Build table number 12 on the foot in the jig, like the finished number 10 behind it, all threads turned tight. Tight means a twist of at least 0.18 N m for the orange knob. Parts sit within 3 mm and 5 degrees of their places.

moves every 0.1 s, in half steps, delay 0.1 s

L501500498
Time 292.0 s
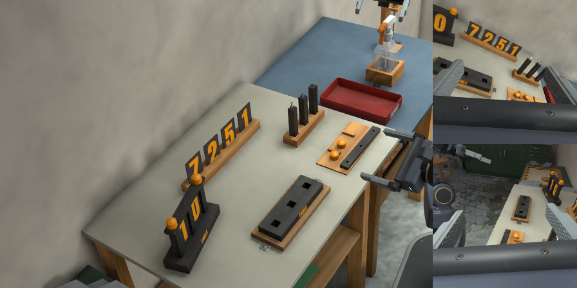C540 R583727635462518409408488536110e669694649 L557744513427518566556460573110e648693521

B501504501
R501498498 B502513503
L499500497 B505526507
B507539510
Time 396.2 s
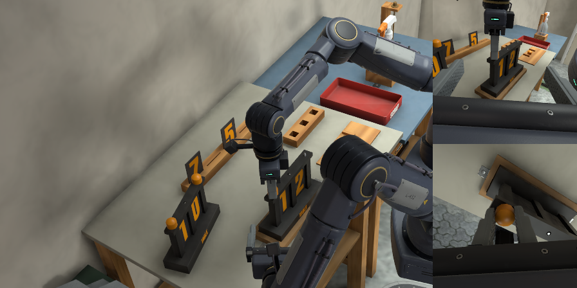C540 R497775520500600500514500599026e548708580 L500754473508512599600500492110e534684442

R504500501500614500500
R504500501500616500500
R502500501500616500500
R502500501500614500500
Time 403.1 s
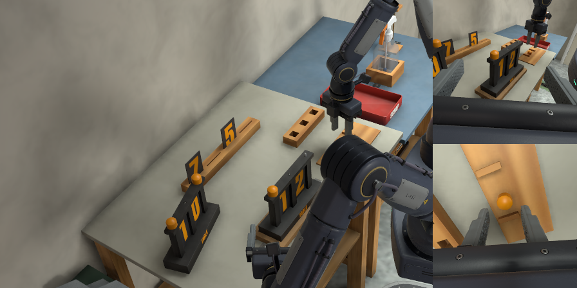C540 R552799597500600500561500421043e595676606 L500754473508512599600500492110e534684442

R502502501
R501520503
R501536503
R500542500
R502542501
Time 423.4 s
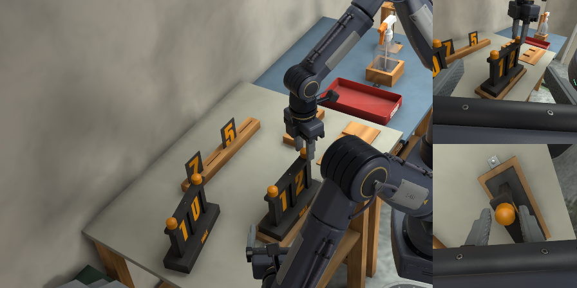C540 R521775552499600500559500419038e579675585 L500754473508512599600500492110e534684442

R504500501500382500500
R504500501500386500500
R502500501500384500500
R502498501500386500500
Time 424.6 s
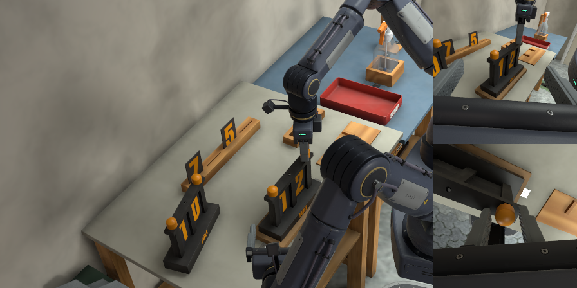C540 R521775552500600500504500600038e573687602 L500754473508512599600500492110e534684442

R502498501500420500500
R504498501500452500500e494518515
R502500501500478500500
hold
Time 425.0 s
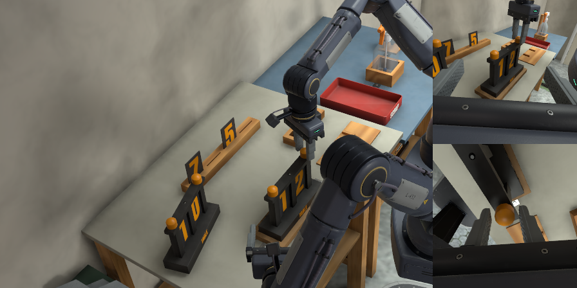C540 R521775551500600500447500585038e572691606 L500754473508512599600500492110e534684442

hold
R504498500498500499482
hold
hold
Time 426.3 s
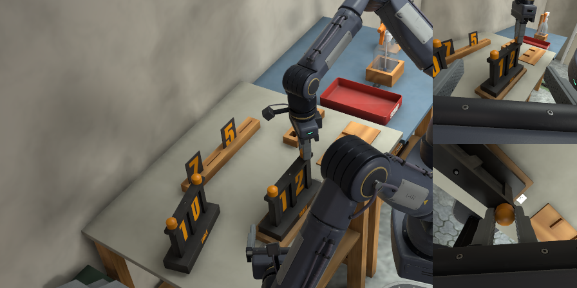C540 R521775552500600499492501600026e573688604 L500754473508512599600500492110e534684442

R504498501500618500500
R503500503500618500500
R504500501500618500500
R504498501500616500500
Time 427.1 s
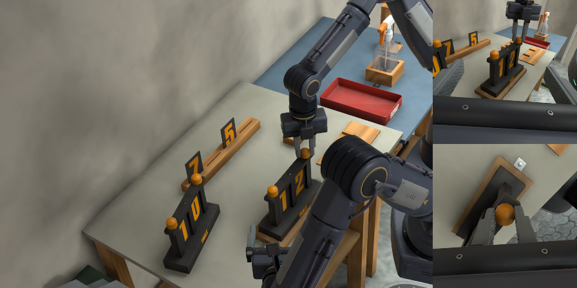C540 R521775552499600500600501497026e578679591 L500754473508512599600500492110e534684442

R504498501500618500500
R504498501500616500500
R502498501500618500500
R502498501500620500500
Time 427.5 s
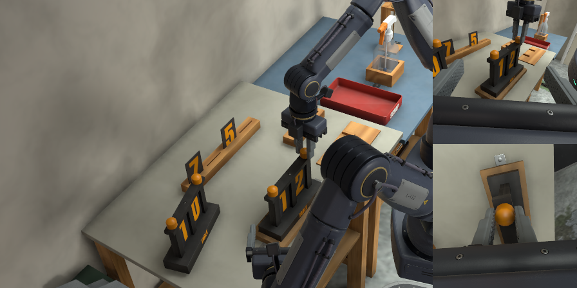C540 R521775552499600500565501424026e579675585 L500754473508512599600500492110e534684442

R502498501500620500500
R504498501500618500500
R504498501499618502500e503492475
R502498501499618502500
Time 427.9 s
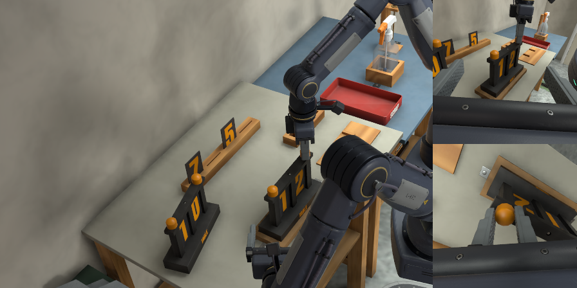C540 R521775552500600501486501401026e581673578 L500754473508512599600500492110e534684442

R502498501500620500500
R502498501500616500500
R502498501499616502500
R502498501499616502500
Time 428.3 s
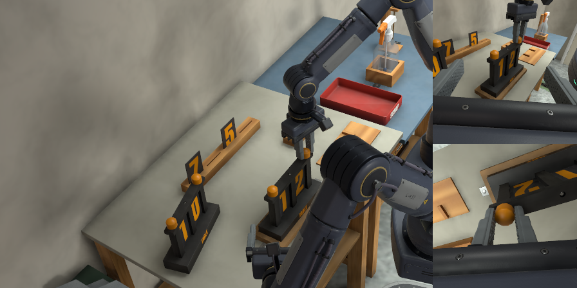C540 R521775552501600500417501445026e582671572 L500754473508512599600500492110e534684442

R502498501499618502500
R502498501499618502500
R502498501499620502500
R502498501502618501500
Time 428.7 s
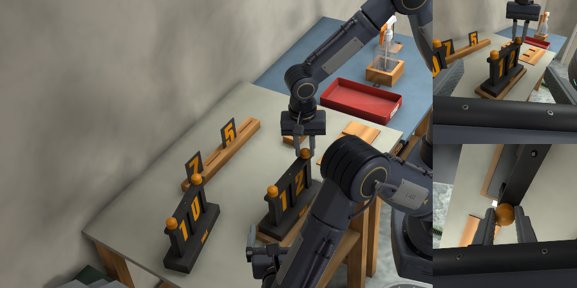C540 R521775552500600500403501524026e583670564 L500754473508512599600500492110e534684442

R502498501502608501500
R502498501500572500500
hold
hold
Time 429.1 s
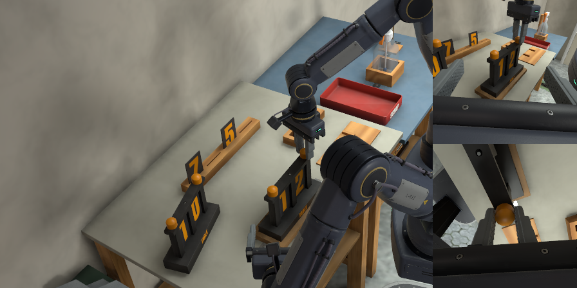C540 R521775551500600500443501582026e584670556 L500754473508512599600500492110e534684442

hold
R504498501501500503512
hold
hold
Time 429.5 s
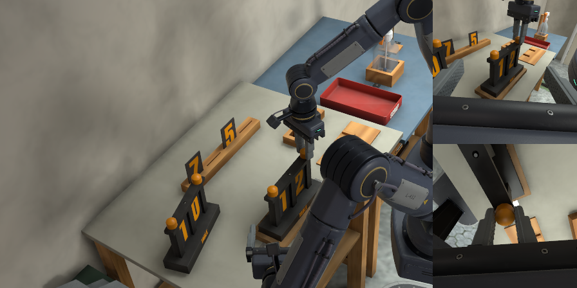C540 R521775551500600500445500583026e584670556 L500754473508512599600500492110e534684442

hold
hold
hold
R504500501500476500500
R504500501500432500500
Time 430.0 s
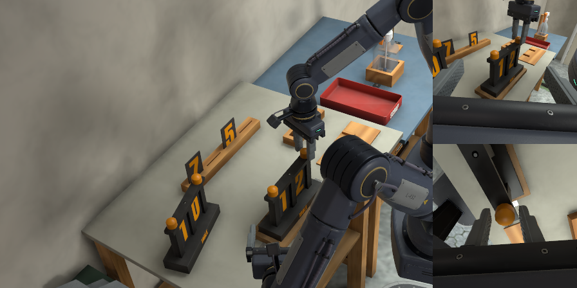C540 R521775552500600500445500583038e584670556 L500754473508512599600500492110e534684442

R502500501500398500500
R502498501500384500500
R502498501500384500500
R504498501500386500500
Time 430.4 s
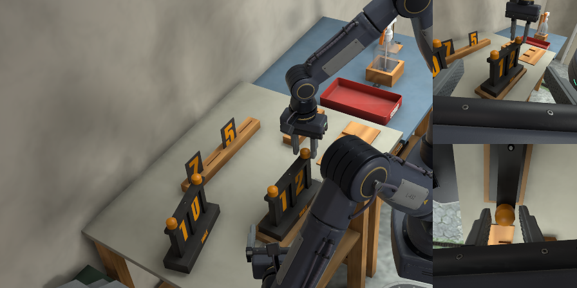C540 R521775552500600500406500535038e583670562 L500754473508512599600500492110e534684442

R504500501500386500500
R504498501500384500500
R502500501500386500500
R502498501500384500500
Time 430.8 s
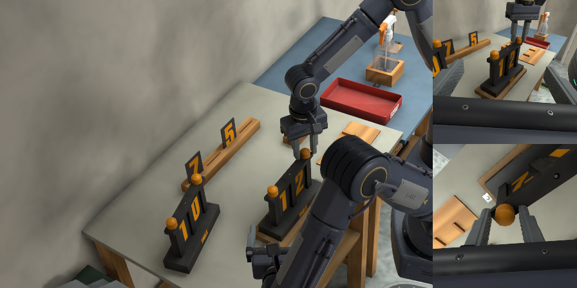C540 R521775552500600500410500456038e582671570 L500754473508512599600500492110e534684442

R502500501500384500500
R503498503500382500500
R504500501500384500500
R504498501500386500500
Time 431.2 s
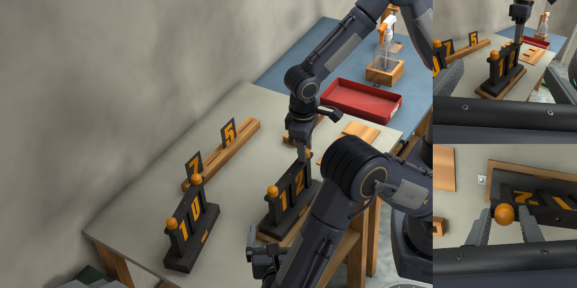C540 R521775552500600500472500404038e581672577 L500754473508512599600500492110e534684442

R502498501500384500500
R502498501500384500500
R502500501500384500500
R504500501500386500500
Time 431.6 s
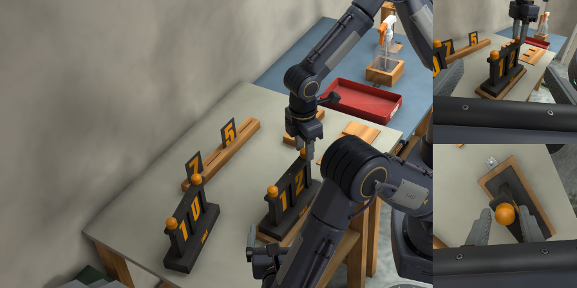C540 R521775552499600500551500414038e579675584 L500754473508512599600500492110e534684442

R504500501500386500500
R504500501500386500500
R502500501500386500500
R502498501500386500500
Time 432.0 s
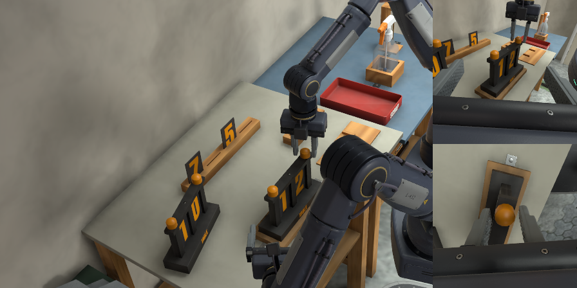C540 R521775552500600500598500480038e578678590 L500754473508512599600500492110e534684442

R502498501500384500500
R502498501499386502500
R504500501499384502500e489526534
R504500501500386500500
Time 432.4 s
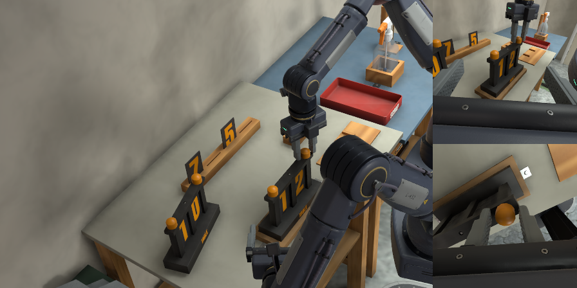C540 R521775552500600500582501558038e576682596 L500754473508512599600500492110e534684442

R504500501500384500500
R502498501500382500500
R504498501500382500500
R502498501500384500500
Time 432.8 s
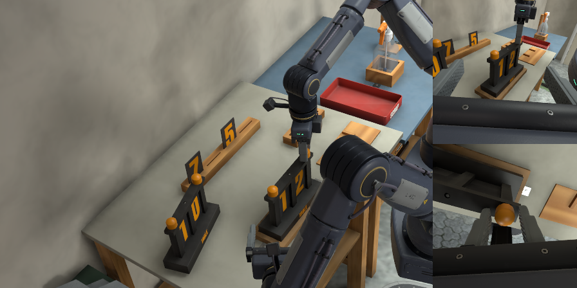C540 R521775552500600500514500599038e573687602 L500754473508512599600500492110e534684442

R502500501500402500500
R502500501500434500500
R502498501500466500500
R504498501
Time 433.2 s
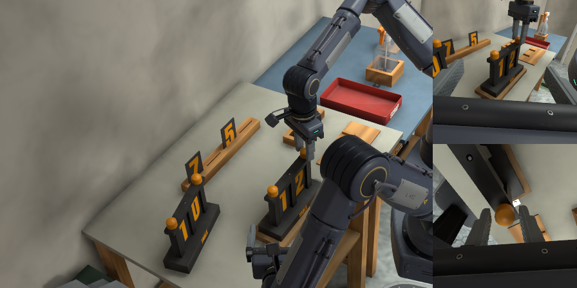C540 R521775552500600500449500586038e571691606 L500754473508512599600500492110e534684442

hold
hold
R502500501499500502463
hold
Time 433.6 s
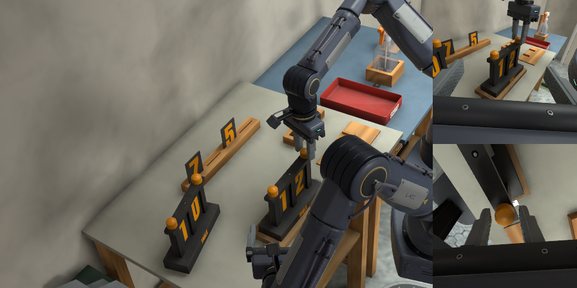C540 R521775552500600500445500583038e571692606 L500754473508512599600500492110e534684442

hold
hold
hold
hold
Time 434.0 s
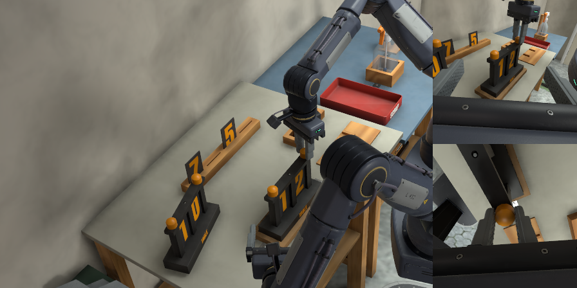C540 R521775552499600500444500583026e572692607 L500754473508512599600500492110e534684442

R504498501500524500500
R504498501500568500500
R504498501500600500500
R502498501500614500500
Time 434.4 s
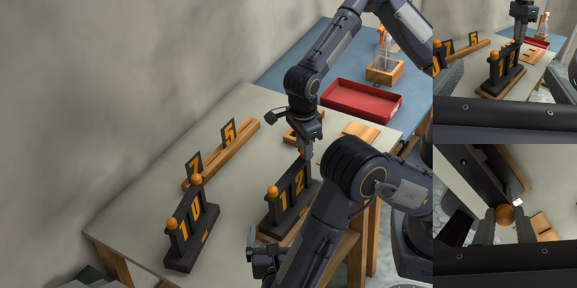C540 R521775552499600500472500596026e572690605 L500754473508512599600500492110e534684442

R502498501500616500500
R502498501500614500500e508482479
R502498501499616502500
R502498501499616502500
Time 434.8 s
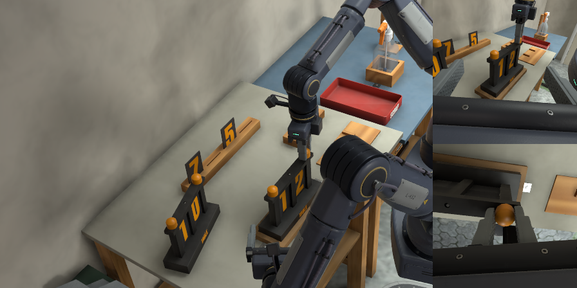C540 R521776552500600500550500587026e574685600 L500754473508512599600500492110e534684442

R502498501499616502500
R502498501499614502500
R502498501499616502500
R502498501499614502500
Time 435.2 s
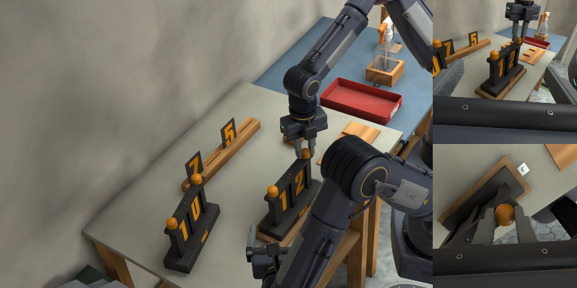C540 R521776552500600500598500522026e576681595 L500754473508512599600500492110e534684442

R502498501499614502500
R502498501499614502500
R502498501499616502500
R502498501500614500500
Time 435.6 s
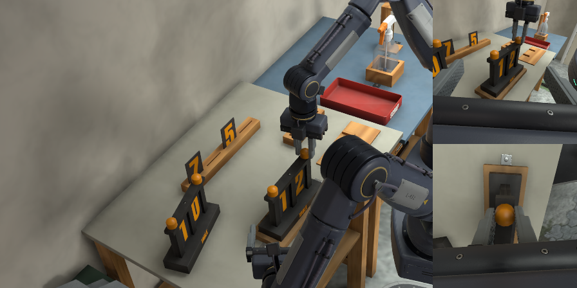C540 R521776552500600500583500444026e578677588 L500754473508512599600500492110e534684442

R502498501500614500500
R502498501502614501500
R504498501502614501500
R503498503501616503500
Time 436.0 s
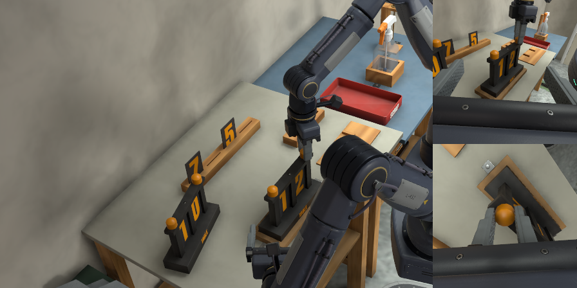C540 R521776551500600500516500401026e579674582 L500754473508512599600500492110e534684442

R503498503499616502500
R503498503500614500500
R502500501500614500500
R502500501502616501500
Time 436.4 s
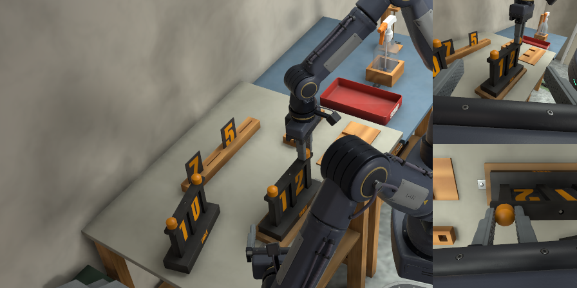C540 R521776552500600500439500420026e581672575 L500754473508512599600500492110e534684442

R504498501502616501500
R504500501500614500500
R504500501500614500500
R504500501500616500500
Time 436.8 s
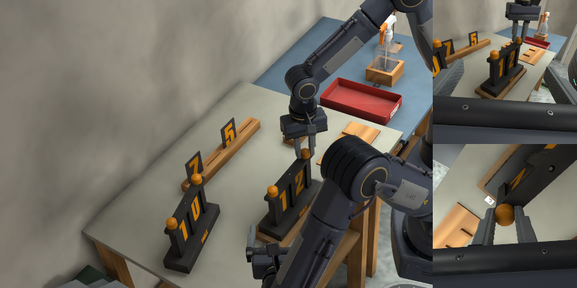C540 R521776552500600500400500490026e583670568 L500754473508512599600500492110e534684442

R504500501500614500500
R504500501500614500500e500500466
R502500501500604500500
R502498501498582499500
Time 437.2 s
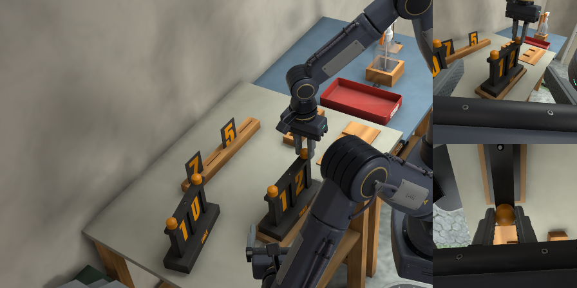C540 R521776552499600500425500566026e584670559 L500754473508512599600500492110e534684442

R502498501498564499500
R504500501500560500500
R504498500500548500500e501504468
hold
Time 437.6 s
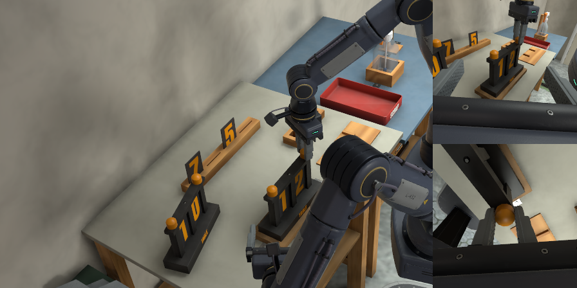C540 R521776552500600500462500592026e584670554 L500754473508512599600500492110e534684442

R502498501500508500500
hold
hold
R502498501500502500517
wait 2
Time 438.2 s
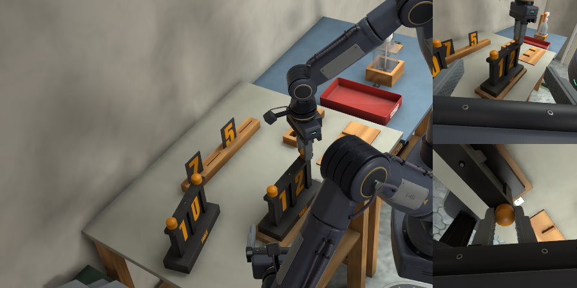C540 R521776552500600500467500594026e584671552 L500754473508512599600500492110e534684442

hold
R504500501
hold
R504488501
R504466501
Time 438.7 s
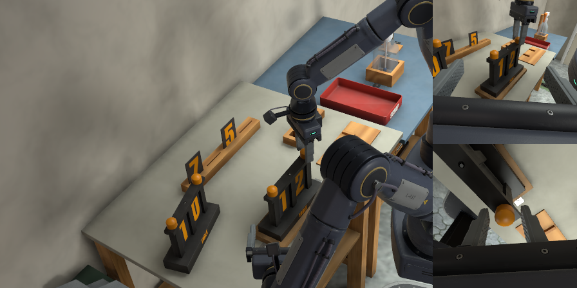C540 R521776551500600500468500595043e584671552 L500754473508512599600500492110e534684442

R510444508
R521430519500498500500
R539432532500498500518
R555440547
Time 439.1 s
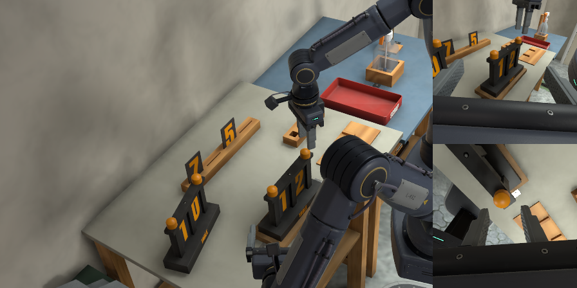C540 R523764554500600500467500594043e591667554 L500754473508512599600500492110e534684442

R565450555
R566454557
R557462548
R544470536
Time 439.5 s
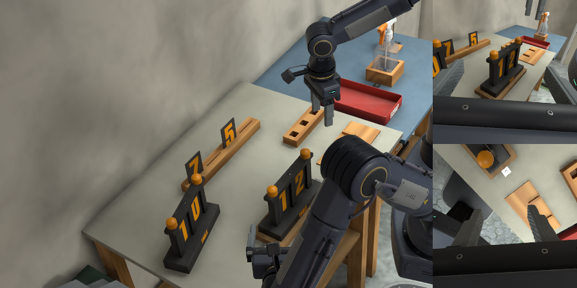C540 R536754565500600500467500594061e605662564 L500754473508512599600500492110e534684442

R528482522
R513492511
hold
hold
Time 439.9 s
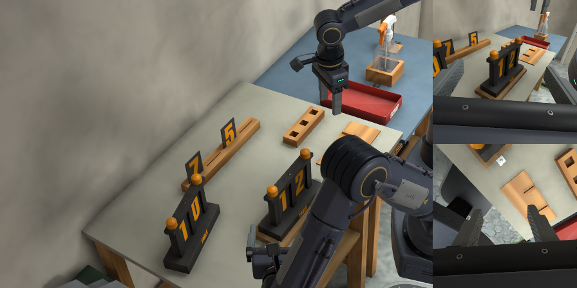C540 R540751569500600500467500594061e612661570 L500754473508512599600500492110e534684442

hold
hold
hold
hold
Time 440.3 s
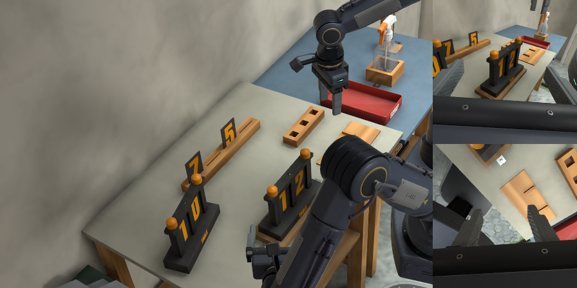C540 R540751569500600500467500594061e612661570 L500754473508512599600500492110e534684442

hold
hold
hold
hold
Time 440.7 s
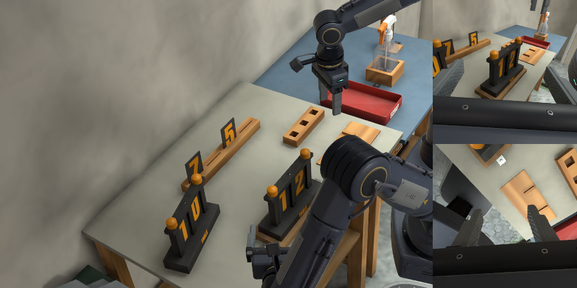C540 R540751569500600500467500594061e612661570 L500754473508512599600500492110e534684442

done
